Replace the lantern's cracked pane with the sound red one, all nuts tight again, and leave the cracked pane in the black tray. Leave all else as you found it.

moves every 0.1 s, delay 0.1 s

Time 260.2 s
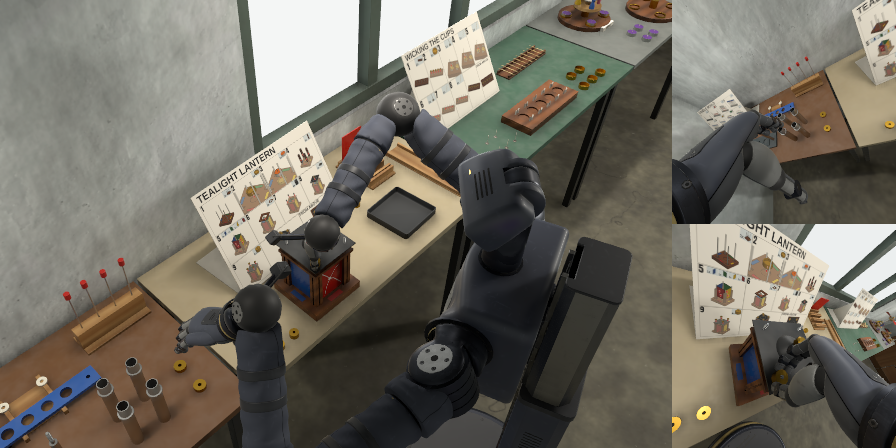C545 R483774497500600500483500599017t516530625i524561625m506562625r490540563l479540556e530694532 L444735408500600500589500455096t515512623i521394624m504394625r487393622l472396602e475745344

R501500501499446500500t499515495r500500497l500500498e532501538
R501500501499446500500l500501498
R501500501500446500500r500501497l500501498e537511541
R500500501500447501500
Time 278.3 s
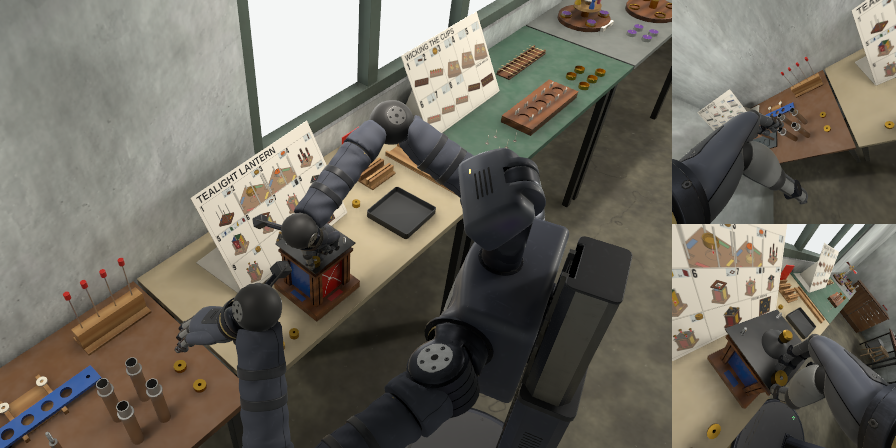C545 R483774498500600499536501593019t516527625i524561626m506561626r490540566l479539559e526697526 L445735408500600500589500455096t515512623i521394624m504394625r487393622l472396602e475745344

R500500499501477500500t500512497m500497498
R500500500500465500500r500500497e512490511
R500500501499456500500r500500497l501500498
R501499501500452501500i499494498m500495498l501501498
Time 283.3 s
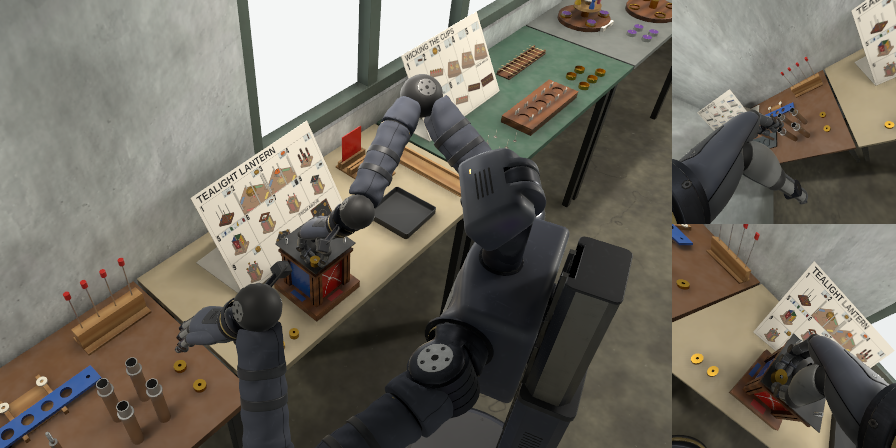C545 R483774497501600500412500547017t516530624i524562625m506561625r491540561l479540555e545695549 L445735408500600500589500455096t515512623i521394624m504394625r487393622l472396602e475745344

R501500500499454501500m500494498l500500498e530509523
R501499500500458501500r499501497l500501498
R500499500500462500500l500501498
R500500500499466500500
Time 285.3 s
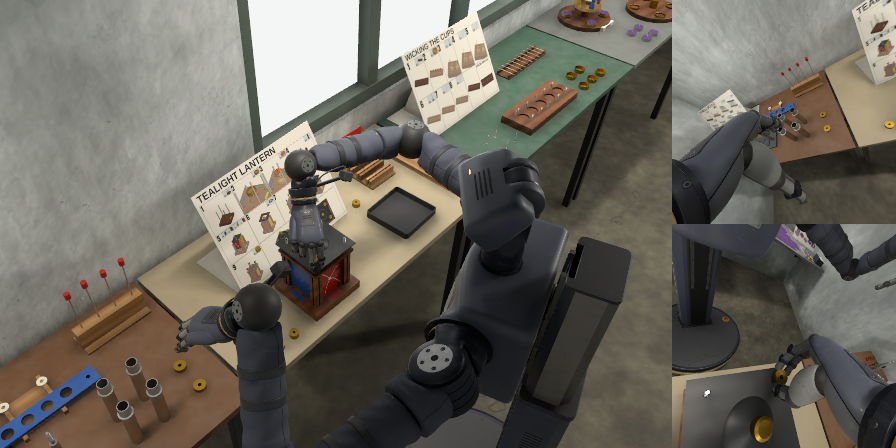C545 R483773497500600500514500401017t515530624i524562625m506561625r490543556l478542551e543734560 L445735408500600500589500455096t515512623i521394624m504394625r487393622l472396602e475746344

R499482499500504500500
R492485493500512500500
R484495485500521500500e498490498
R476510478500531500500e495492496
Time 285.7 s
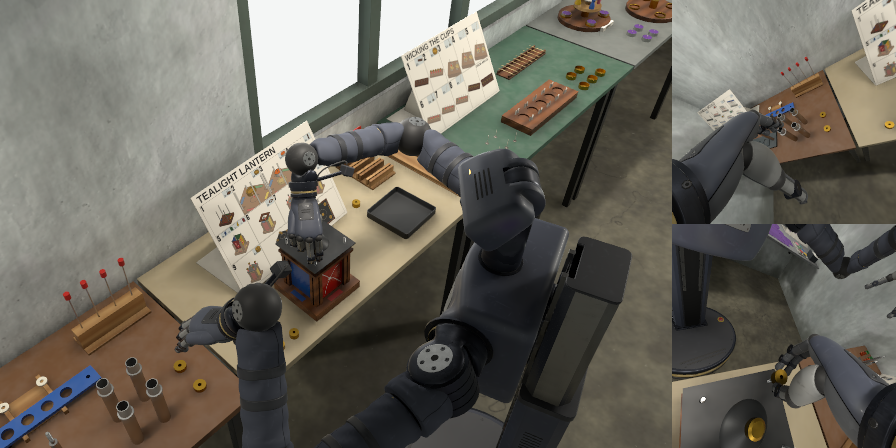C545 R483768497500600500509500400017t515530624i524562626m506561625r490543556l478542551e543732560 L445735408500600500589500455096t515512623i521394624m504394625r487393622l472396602e475746344

R470521474500538500500t501511497i498494498e494494495
R469527472500541500500t501512497m500495498
R470528473500541501500t501513497i498493498m500494498
R473528475500539501500
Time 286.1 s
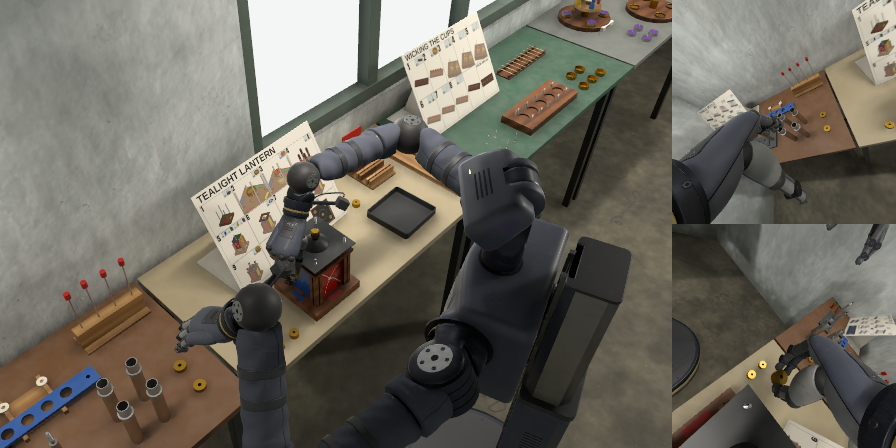C545 R470775486501600500454501411017t515530624i523562625m506561625r490543556l478542551e540729558 L445735408500600500589500455096t515512623i521394624m504394625r487393622l472396602e475746344

R476528477500537501500
R476529477500537501500t501513496e475512476
R474532476500540501500e471531471
R472536476500543501500
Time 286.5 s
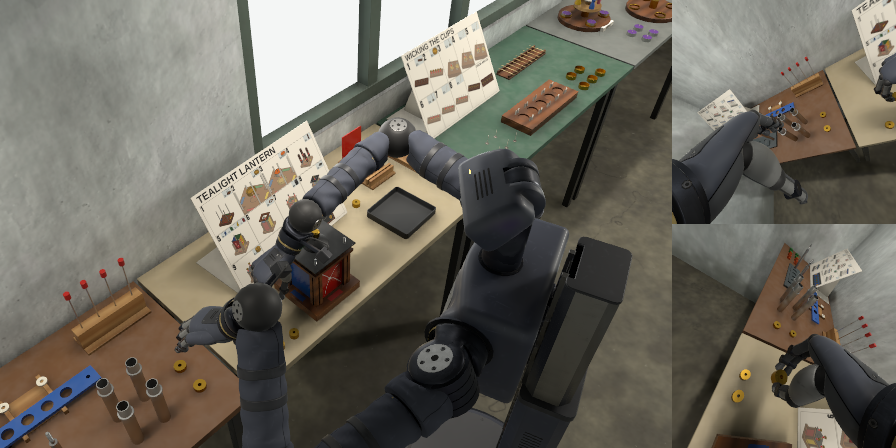C545 R459787476501600500414501449017t515530625i523562626m506561626r490543556l478542551e531727549 L445735408500600500589500455096t515512623i521394624m504394625r487393622l472396602e475746344

R472538476501544501500
R474539476501544501500
R478537480501541501500e476536443
R484534485501534501500e487543451
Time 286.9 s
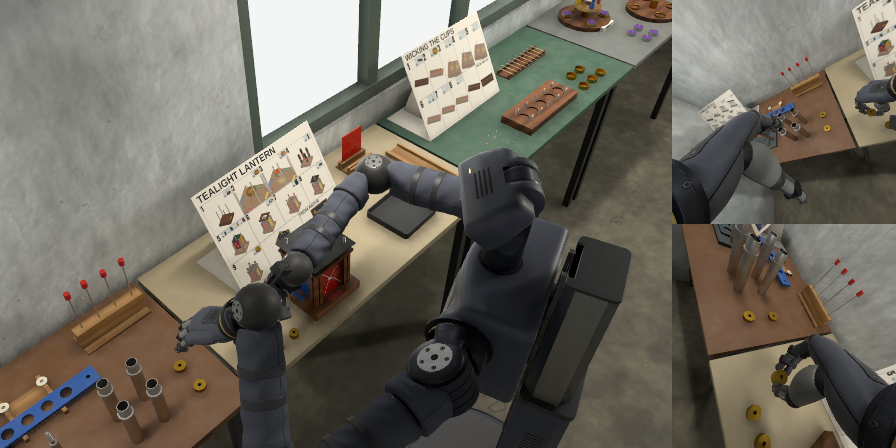C545 R447803466501600499401501511017t515530624i523562626m506561626r490543556l478542551e517740530 L444735408500600500589500455096t515512623i521394624m504394625r487393622l472396602e475745344

R492529492501523501500e496540466
R498522497501513501500e501530480
R500515500t501510498i499494498m500495498r500501500e503520491
R501509500t501508498m500496498e502512496
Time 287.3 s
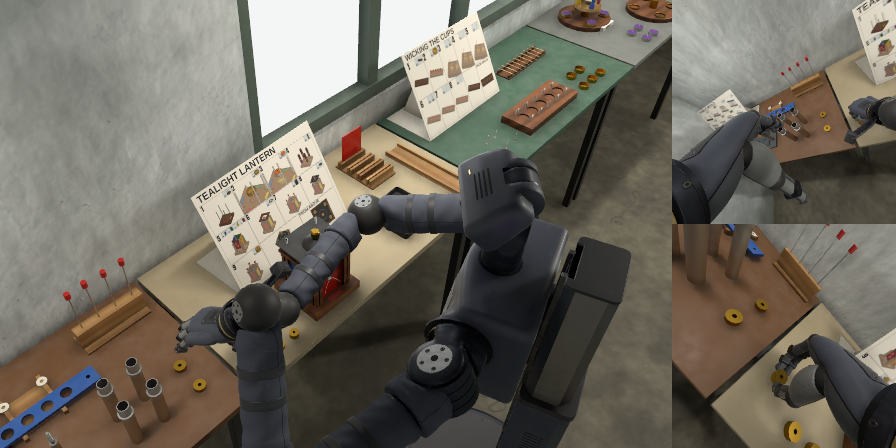C545 R443815462500600499411501545017t515530624i523562626m506561626r490543556l478542551e514756514 L444735408500600500589500455096t515512623i521394624m504394625r487393622l472396602e475746344

R500504501e502506500
Rt501509497
hold
hold
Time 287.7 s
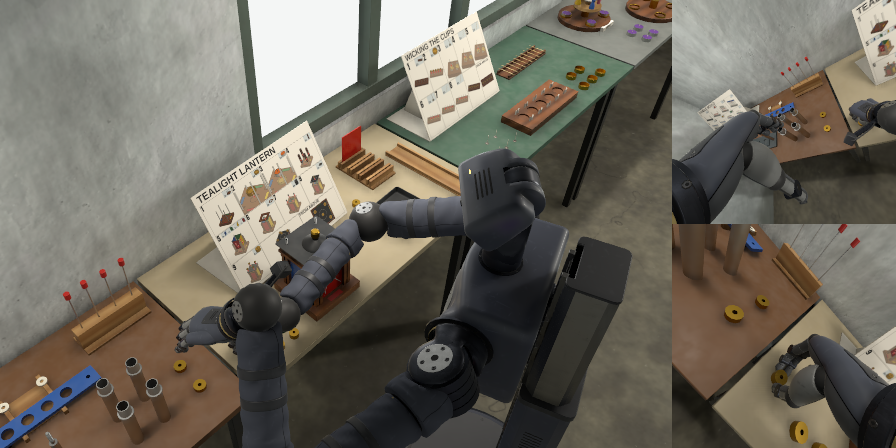C545 R443817461500600500411500546017t515529624i523562625m506561625r490543556l478542551e515759514 L445735408500600500589500455096t515512623i521394624m504394625r487393622l472396602e475745344

hold
Rt500509498i500496499m500497499
Rt500504499i500498499m500499499
Rt500499500i500501500m500501500
Rt500498500i499502500m500502500
Rt500497500i499503500m500503500
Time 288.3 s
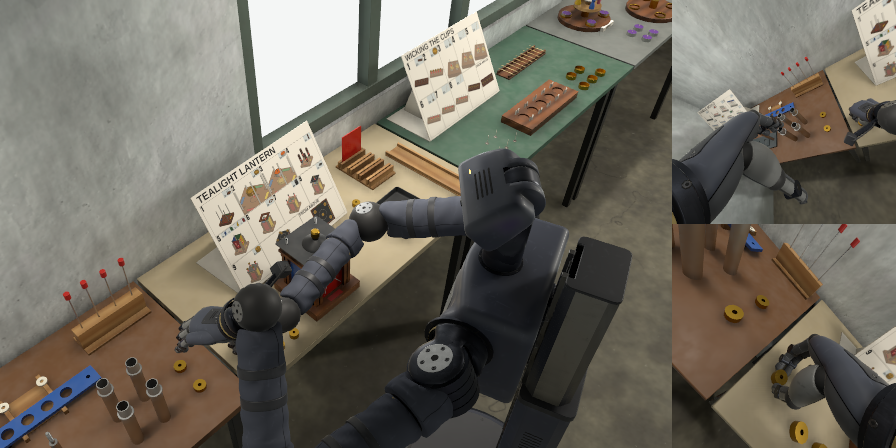C545 R443818462500600500411500546019t515528624i524563625m506562625r490543556l478542551e515759514 L445735408500600500589500455096t515512623i521394624m504394625r487393622l472396602e475745344

Rt500496500i500504500m500504500
Rt500491500i500510500m500511500r500499502l500499501
Rt500493500r500500504l501498505
Ri500506500r500499504l500499504
